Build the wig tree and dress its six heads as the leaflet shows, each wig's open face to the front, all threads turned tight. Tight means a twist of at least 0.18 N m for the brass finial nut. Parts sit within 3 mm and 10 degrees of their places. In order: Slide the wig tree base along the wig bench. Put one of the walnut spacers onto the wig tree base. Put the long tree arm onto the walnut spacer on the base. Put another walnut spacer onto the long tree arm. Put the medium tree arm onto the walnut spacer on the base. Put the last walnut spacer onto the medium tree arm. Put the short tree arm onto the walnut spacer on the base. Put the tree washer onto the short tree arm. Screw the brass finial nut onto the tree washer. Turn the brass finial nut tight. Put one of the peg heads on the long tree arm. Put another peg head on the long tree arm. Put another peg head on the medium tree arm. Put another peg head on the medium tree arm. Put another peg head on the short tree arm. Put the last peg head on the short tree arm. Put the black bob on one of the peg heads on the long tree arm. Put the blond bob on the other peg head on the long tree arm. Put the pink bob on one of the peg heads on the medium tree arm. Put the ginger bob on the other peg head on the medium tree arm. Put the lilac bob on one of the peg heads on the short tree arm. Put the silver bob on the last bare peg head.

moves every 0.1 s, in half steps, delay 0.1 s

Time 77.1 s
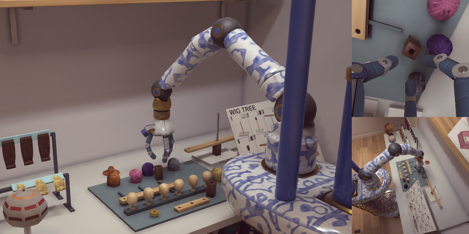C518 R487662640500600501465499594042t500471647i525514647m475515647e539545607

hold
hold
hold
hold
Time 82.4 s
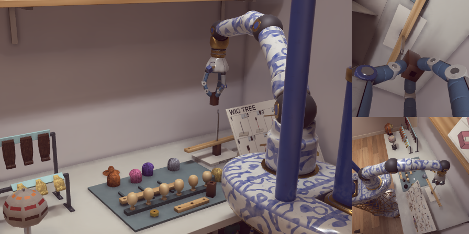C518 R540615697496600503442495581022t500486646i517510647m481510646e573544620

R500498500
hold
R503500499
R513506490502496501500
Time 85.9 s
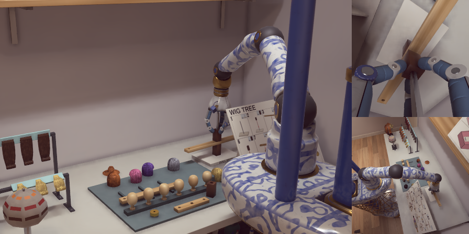C518 R544653694497600506438494579025t500485646i519511647m479512647e576553626

Rt500497500i502502500m498501500
Rt500489500i507504499m493504499
Rt500487500i507504499m493504499
Rm495503500
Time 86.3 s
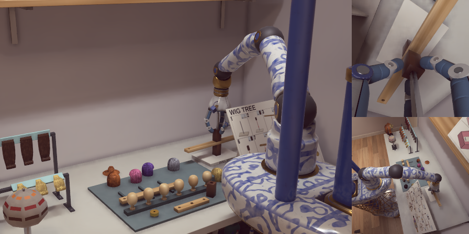C518 R544653694497600506438494578036t500478646i523513647m475514647e576553626

Rm499501500
hold
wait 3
R500476500
R500452500
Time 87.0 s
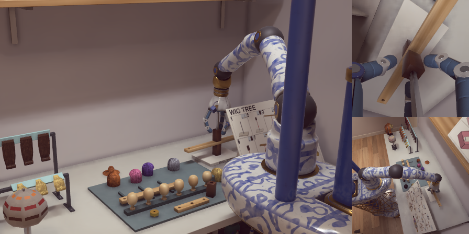C518 R544653694497600506438494578046t500470646i527515646m472516646e576553626

R501430498
R502416501
R500408500
R496412494t500496500i503502500m498501500
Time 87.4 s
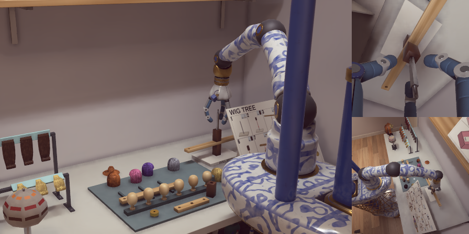C518 R544640694497600506438493578046t500470646i527515646m473516646e577547622

R475434469
R453460439498500499500
R439486419498502499500
R435504413498502499500e481460465
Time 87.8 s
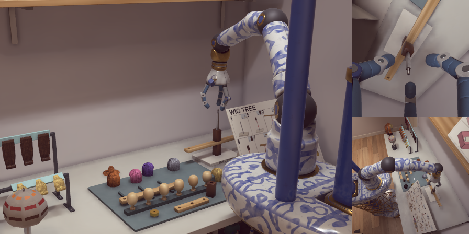C518 R539625688497600506438493579052t500466646i529517646m471517646e575537615

R435520413
R433528412496502499500
R433534412
R434538415
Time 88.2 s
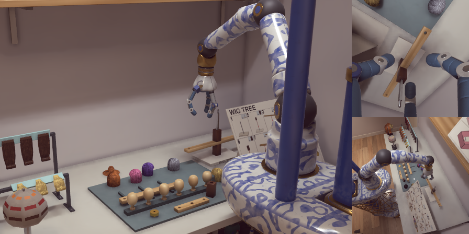C518 R525629669498600505440495579053t500466646i530517646m471517646e570530608

R438540416498502499500
R438542416
R438544416
R438544416498500499500
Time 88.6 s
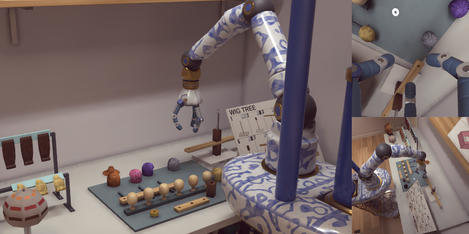C518 R511638650498600504441496580053t500466646i530517646m471517646e561528604

R438546416498502499500
R439548419498502499500
R439548419e448520491
R439546419498500499500
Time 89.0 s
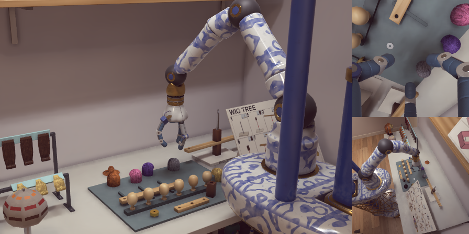C518 R499646634499600503441497581053t500466646i530517646m471517646e550530600

R439548419498502499500
R437548418
R443544425
R450542429498500499500
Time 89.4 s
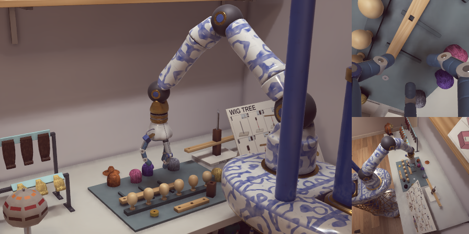C518 R486657617500600502442498582053t500466646i530517646m471517646e537536596

R460532444
R469522462
R486510482499502502500
hold
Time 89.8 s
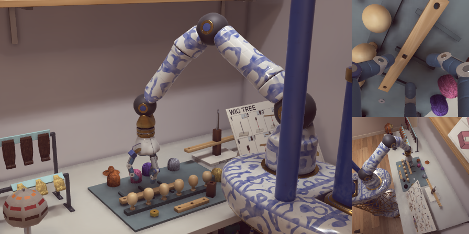C518 R476665602501600501442499582053t500466646i530517646m471517646e527541592

hold
hold
R500516500
R500532500
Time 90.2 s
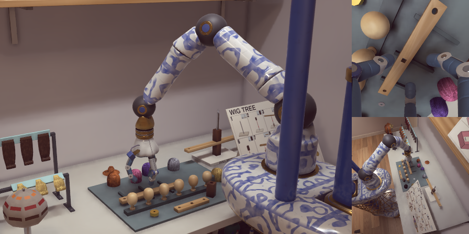C518 R475666602500600501443499582053t500466646i530517646m471517646e527541591

R502540501
R503540499501498503500
R501536498
R500530500
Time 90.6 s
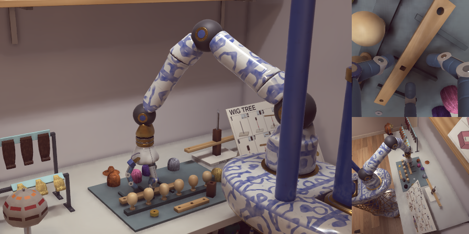C518 R475674602500600501443499582053t500466646i530517646m471517646e523546592

R499518502
hold
hold
Rt500501500i498499500m502499500
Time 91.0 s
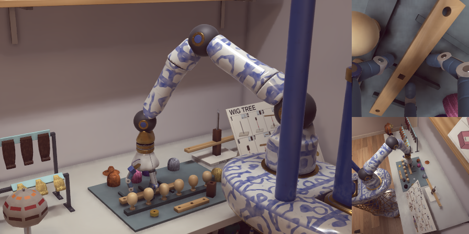C518 R475678602499600501442498582053t500466646i530517646m471517646e522549593

Rt500504500i496498500m504498500
hold
Ri496498500m504498500
Rt500503500i496498500m504498500
Rt500503500i496498500m504498500
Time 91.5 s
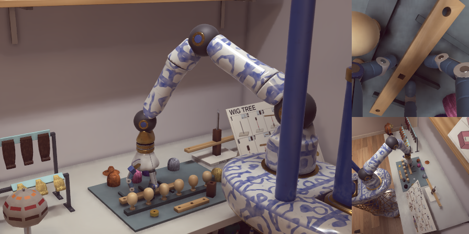C518 R475678602499600501442498582045t500469646i526515646m474515646e522549592

Rt500503501i496498500m504498500
Rt500503501i496497500m504498500
Rt500504500i496497500m504497500
Rt500501500i496497500m499500500
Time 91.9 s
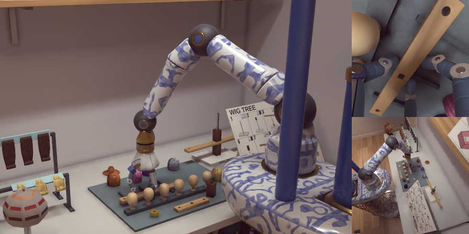C518 R475678602499600501442498582037t500472646i522513646m478513647e522549592

Ri496497500m499500500
Rt500501499i499499499m502499499
Rt500506498i496497498m506496498
Rt500509497i493495496m510494496
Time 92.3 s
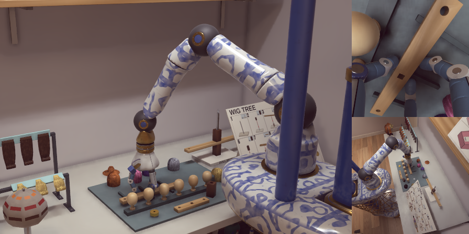C518 R475678602499600501442498582035t500472647i519512647m478513647e522549592

R501496498t500508498i494495497m509495497
R501482498t500506498i497496498m507495497
R498464499t500506498i498495499m508494497
R500450500t500507497i498494498m503495498
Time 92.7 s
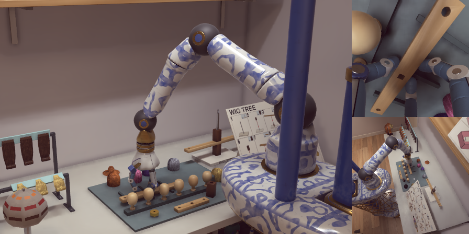C518 R475676602499600501442498582029t500474647i516512645m483512646e522548592

R499442502m502495499
R500448500i497494498
R500460500m502494498e520480503
R500478500e513490505
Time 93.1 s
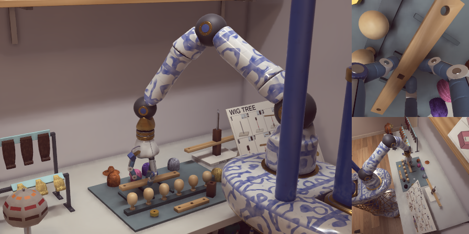C518 R475665602499600502442498582029t500473646i517511645m483511646e527541591

Ri498494498
hold
hold
Rm501495499
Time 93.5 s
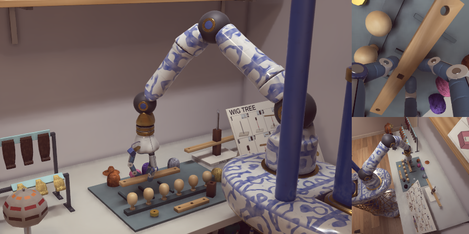C518 R475663602499600501442498582029t500473646i517510645m483511645e528539591

R500500500
Ri499494499m500495499
hold
R500500500
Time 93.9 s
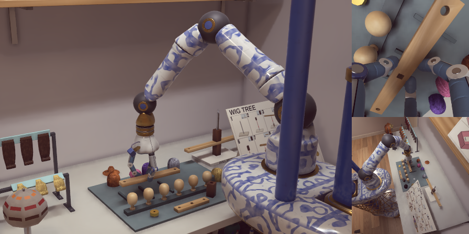C518 R475663602499600501442498582029t500473647i517510645m483511646e528539591

hold
hold
R511492517
R525484535
R538474558
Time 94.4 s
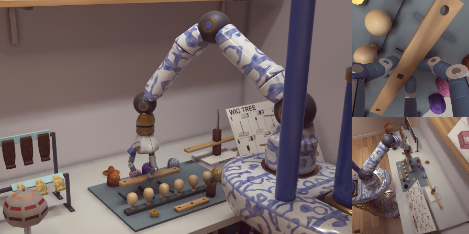C518 R476662603499600502442498582029t500473647i517510646m483511646e529539592

R547466572499498497500
R553462580
R556460584
R557460586
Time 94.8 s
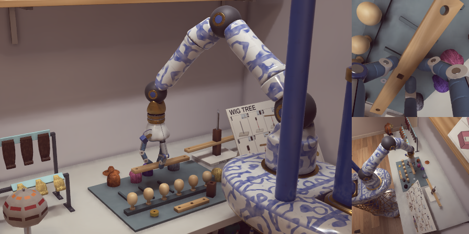C518 R485656617500600501441499581029t500473647i517510646m483510646e539535598

R557460584500498500500
R556460584
R554460583499498497500
R555456586
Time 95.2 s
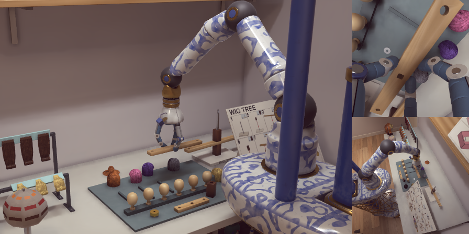C518 R497647636500600501441499581029t500473647i517510646m483510646e550532603

R555456586501498498500
R554454581
R554452581e539506521
R554452583501498498500
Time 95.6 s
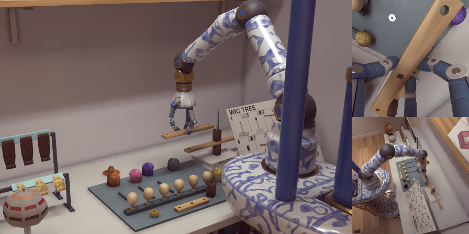C518 R508639652501600501440500580029t500473647i517510646m483510646e559532607

R554454583
R553456580
R556460584501498498500
R559468587
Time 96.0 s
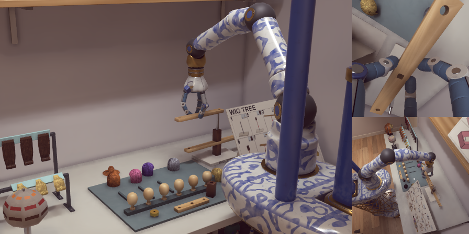C518 R521628671502600501439500579029t500473647i517510646m483510646e566535612

R558476589
R554486583500498500500
R548496574
R537500559
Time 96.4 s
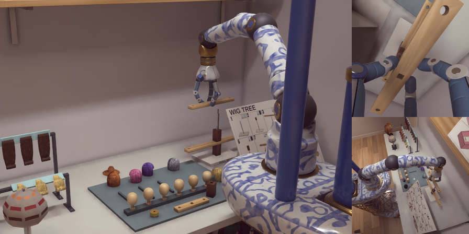C518 R533622690502600500438501578029t500473647i517510646m483510646e569544619

R527500541
R514498520
R504498506501500498500
R500500500
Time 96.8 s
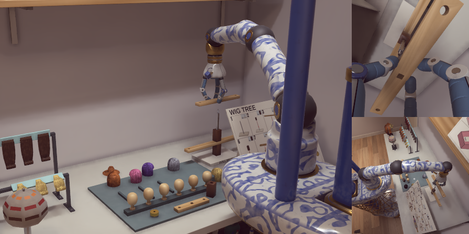C518 R539622699502600500438501578029t500473647i517510646m483510646e569553624

hold
R501500498
R499510487
R499522476
